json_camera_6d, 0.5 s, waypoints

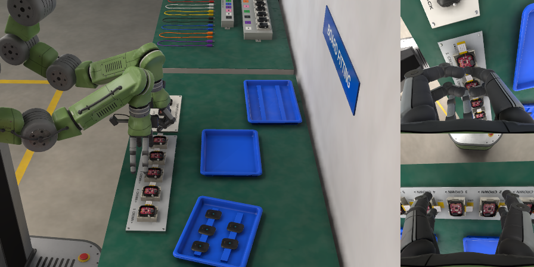R -178 69 1733, 0 86 51, 3 -51 86, 126, tips 18 -74 147, 18 74 147, -18 74 147, -18 -74 147. L -136 -16 1847, 7 84 53, 96 10 -28, 0, tips 0 0 147, 18 -11 108, -18 -11 108, -18 12 108. Base. Camera 1883, 0 -83 -55
{"right": {"position": [-0.178, 0.069, 1.733], "rotation": [-1.000, -0.012, 0.026, 0.029, -0.508, 0.861], "gripper": 0.126, "thumb": [0.018, -0.074, 0.147], "index": [0.018, 0.074, 0.147], "middle": [-0.018, 0.074, 0.147], "ring": [-0.018, -0.074, 0.147]}, "left": {"position": [-0.136, -0.016, 1.847], "rotation": [0.283, -0.530, 0.799, 0.957, 0.095, -0.276], "gripper": 0.000, "thumb": [0.000, 0.000, 0.147], "index": [0.018, -0.011, 0.108], "middle": [-0.018, -0.011, 0.108], "ring": [-0.018, 0.012, 0.108]}, "base": [0.000, 0.000, 0.000]}

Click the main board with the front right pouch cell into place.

{"right": {"position": [-0.178, 0.070, 1.733], "rotation": [-1.000, -0.012, 0.026, 0.029, -0.508, 0.861], "gripper": 0.126, "thumb": [0.018, -0.074, 0.147], "index": [0.018, 0.074, 0.147], "middle": [-0.018, 0.074, 0.147], "ring": [-0.018, -0.074, 0.147]}, "left": {"position": [-0.136, -0.013, 1.847], "rotation": [0.283, -0.531, 0.799, 0.956, 0.096, -0.276], "gripper": 0.000, "thumb": [0.000, 0.000, 0.146], "index": [0.018, -0.011, 0.108], "middle": [-0.018, -0.011, 0.108], "ring": [-0.018, 0.012, 0.108]}, "base": [0.000, 0.000, 0.000]}
